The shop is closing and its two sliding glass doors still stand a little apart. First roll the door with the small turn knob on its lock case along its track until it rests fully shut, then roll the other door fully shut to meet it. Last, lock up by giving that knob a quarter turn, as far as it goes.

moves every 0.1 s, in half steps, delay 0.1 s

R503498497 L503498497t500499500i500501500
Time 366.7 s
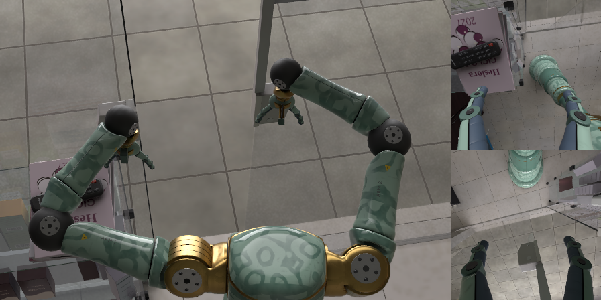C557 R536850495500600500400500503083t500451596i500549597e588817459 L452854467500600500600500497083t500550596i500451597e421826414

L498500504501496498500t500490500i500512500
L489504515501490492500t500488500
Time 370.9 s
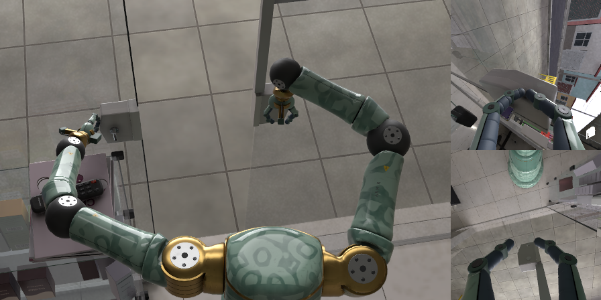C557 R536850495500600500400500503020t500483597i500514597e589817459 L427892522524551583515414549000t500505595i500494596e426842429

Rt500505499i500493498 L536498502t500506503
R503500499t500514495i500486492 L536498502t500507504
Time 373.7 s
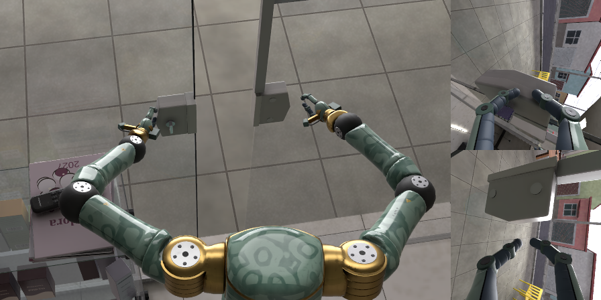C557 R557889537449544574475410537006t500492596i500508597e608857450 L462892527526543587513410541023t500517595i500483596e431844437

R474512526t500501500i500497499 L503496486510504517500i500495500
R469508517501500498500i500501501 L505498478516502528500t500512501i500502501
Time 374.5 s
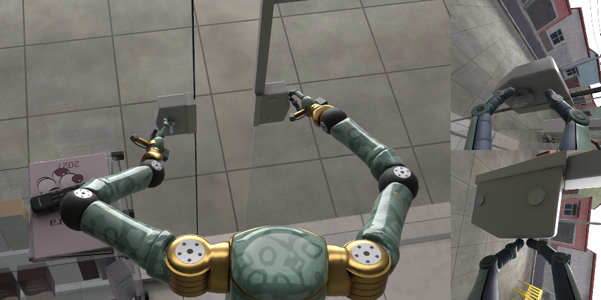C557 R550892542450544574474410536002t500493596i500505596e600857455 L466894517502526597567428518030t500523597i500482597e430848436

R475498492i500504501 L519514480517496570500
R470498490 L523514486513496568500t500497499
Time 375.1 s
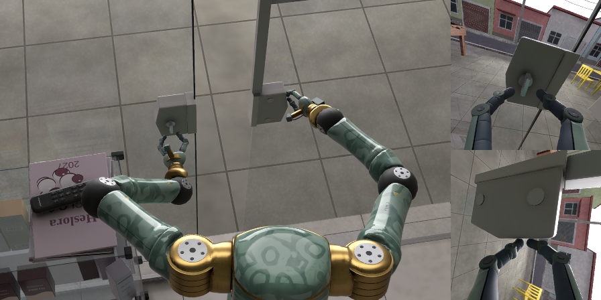C557 R547892541451545575474411537003t500493596i500506596e598858455 L474899515486511598598487516024t500517596i500482597e440852446

R443498485 L500512522499500528500
R443498487i500506502 L495508524499500513500
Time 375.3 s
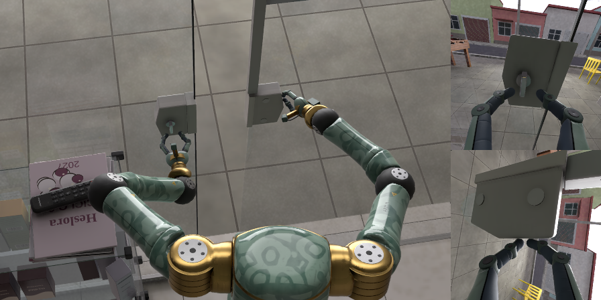C557 R544892541451545574474411537003t500492596i500506596e597860456 L474900518485510598599499516024t500517596i500482597e442853448

R445500486t500499501 L495504522
R447500487 L496502520
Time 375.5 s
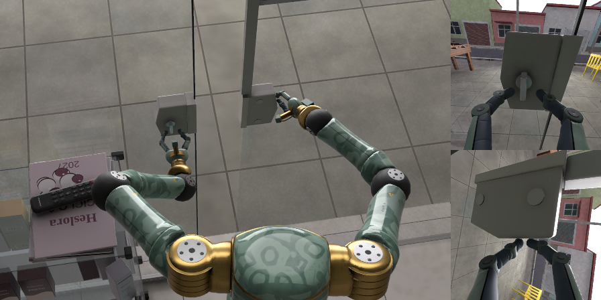C557 R541892540450545574474411536003t500492596i500506596e596860456 L473901520484510598599500516024t500517596i500482597e443853449

R447500487 L496500516
R447500487i500506503 L499500508
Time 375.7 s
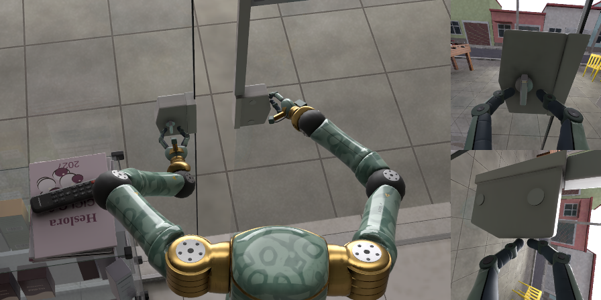C557 R535892539450545574474411536003t500493596i500506596e593862456 L473901522485510598599500515024t500517596i500482597e444853450

R444500488i500507503 L498500504t500496500i500506500
R443500487
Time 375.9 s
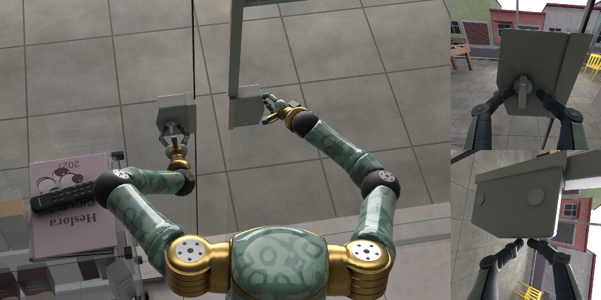C557 R531892539450545574474411536003t500493596i500506596e590864456 L473901523485510598599500515023t500517596i500483597e445853450

R439500486 Lt500496500
R436500487 Lt500496500i500506499
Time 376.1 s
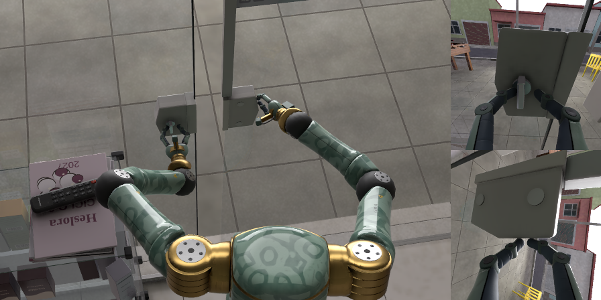C557 R527892538450545575474411536003t500493596i500506596e587865457 L474901523485510598599500515016t500514596i500486597e445853450

R434500486t500498501 L497498497t500496500i500501499
R437500485i500508503 Lt500496500
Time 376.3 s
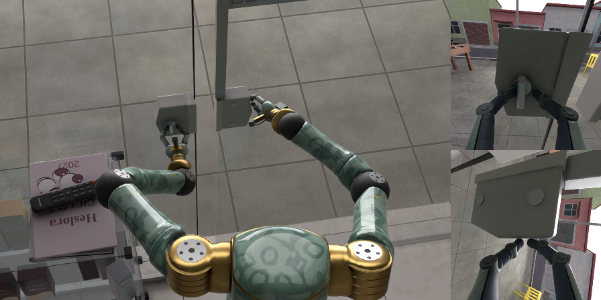C557 R524892538451545575474411536003t500493596i500506596e586866457 L473901523485510598599500515014t500512596i500487597e445853450

R443500487 L501498498t500496500
R451500488 Lt500496500
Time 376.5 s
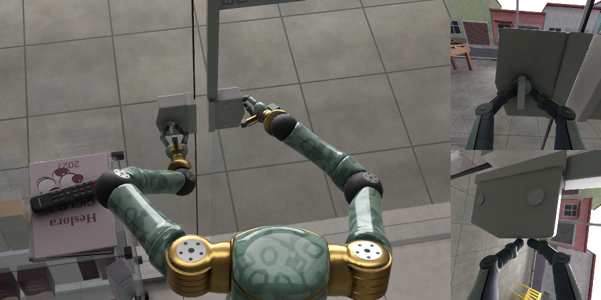C557 R518892537450545574474410536003t500493596i500506596e581867457 L473901523485510598599500516012t500509596i500486597e445853450

R462500488 L501498498t500496500
R473500491499498502500 Lt500495500i500500501
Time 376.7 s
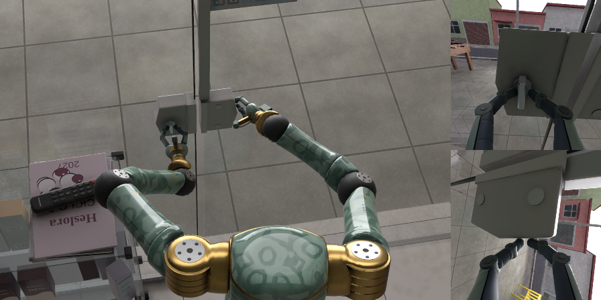C557 R514892536450545574474410536003t500493597i500507596e579867457 L473901523485510598599500516010t500507596i500486597e445853451

R485498494i500508503 L501498498t500496500i500499500
Lt500498499i500505499
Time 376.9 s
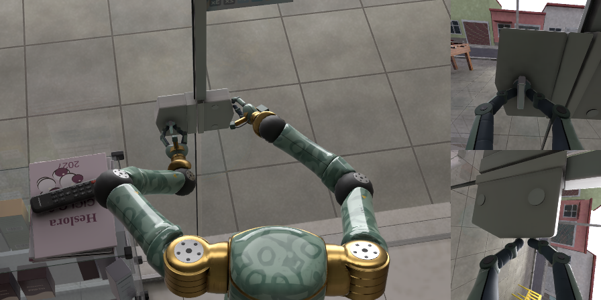C557 R513892536450545574474410536004t500492597i500507597e578868457 L474901523485510598599500515008t500504596i500485597e445853451

R487498495 Lt500490493i500521490
Lt500482485i500533478
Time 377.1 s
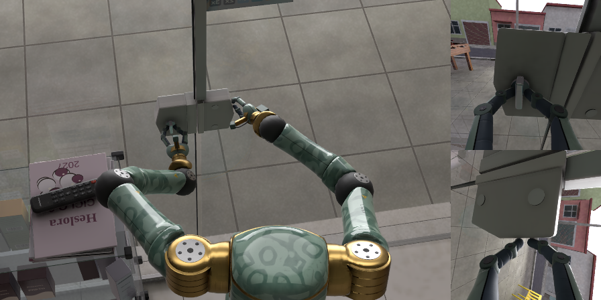C557 R513892536450545574474411536004t500492597i500507597e578868457 L474901523485510598599500515005t500502595i500486597e445853451

L499500497t500478480i500537468
R492500494 L501498498502500490500t500479482i500536470
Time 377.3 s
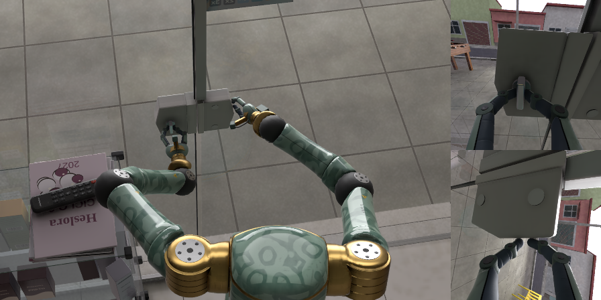C557 R513892536450545574474411536004t500492597i500507597e578868457 L474901523485510598599500516002t500501594i500488596e445853451

R498498495t500499500i500509503 L505498498504498469500i500536470
R511498489t500486500i500522501 L506496496508494443500
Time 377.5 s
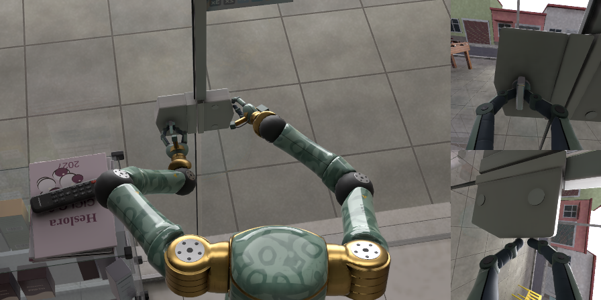C557 R513892536449545574474410536004t500492597i500507597e578868457 L474901524485510598599495516002t500500593i500488596e445854451

R524496484t500479499i500529499 L503496497514492419500i500536469
R540494477t500485499i500529497 L503496497515492407500t500480483
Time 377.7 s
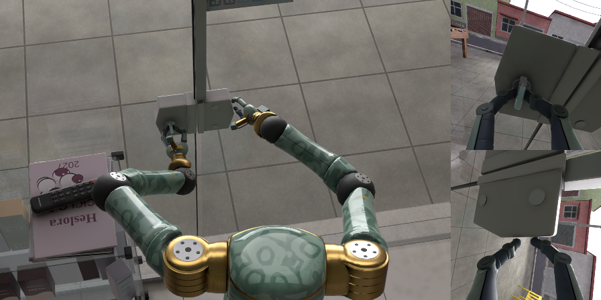C557 R515892534449545573474410536027t500482597i500519598e581868457 L473901524484510598591463518001t500501593i500488596e444856449

R547492470t500494499i500521495e553500487 L503496497515492400500e493518486
R545492465t500501500i500500499 L502496496516490398500
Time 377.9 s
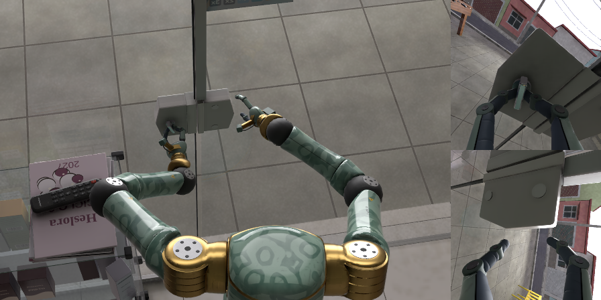C557 R518891532449544574474410536048t500475596i500533597e584869456 L473900524484510598578440518001t500501593i500488596e443857448

R544492462i500490500 L502496496516490398500
R540490460i500487502 L502498496516492398500
